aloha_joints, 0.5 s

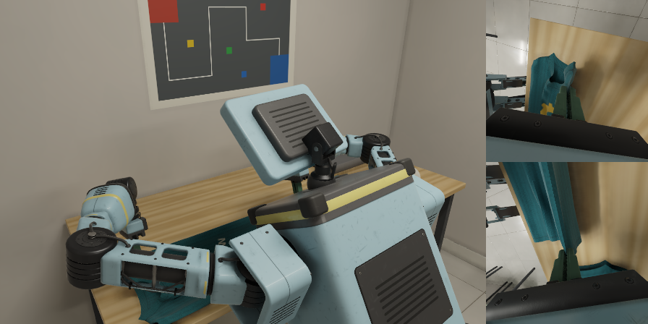R joints 133 47 -98 99 -68 101 -37, 469 -256 128, -30 0 -95, 95 0 -30, 3. L joints 139 59 -107 93 109 -103 -56, 476 380 127, -30 0 -95, 95 0 -30, 4. Torso joints 346. Base. Camera -395 596 779, 76 -52 -39, -57 -82 -2
[2.427, 1.027, -1.859, 1.627, 1.900, -1.798, -0.977, 0.04, 2.321, 0.827, -1.703, 1.734, -1.191, 1.758, -0.652, 0.03, 0.346, 0.000, 0.000, 0.000]

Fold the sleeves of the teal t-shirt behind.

[2.354, 0.908, -1.906, 1.429, 1.905, -1.765, -1.077, 0.01, 2.259, 0.736, -1.747, 1.546, -1.209, 1.744, -0.763, 0.02, 0.345, 0.000, 0.000, 0.000]
